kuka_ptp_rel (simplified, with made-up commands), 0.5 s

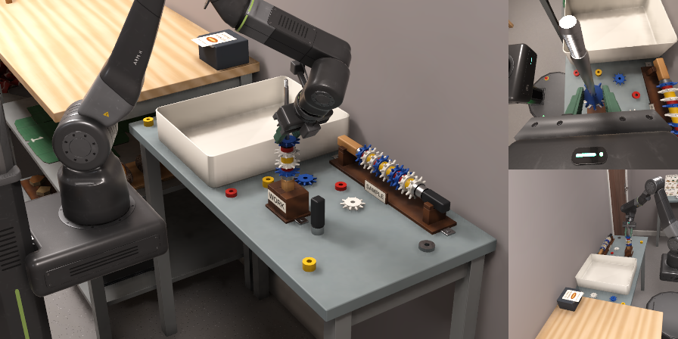R joints 31 37 82 34 86 49, 456 -158 194, 1 66 -75, 100 -1 0, 35. Torso joints 422. Base. Camera -380 -1478 979, 43 76 -49, 86 -51 -4

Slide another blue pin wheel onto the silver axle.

PTP_REL {A1 -0.05, A2 0.73, A3 0.11, A4 -0.08, A5 -0.63, A6 -0.79}
GRIP(65.6)
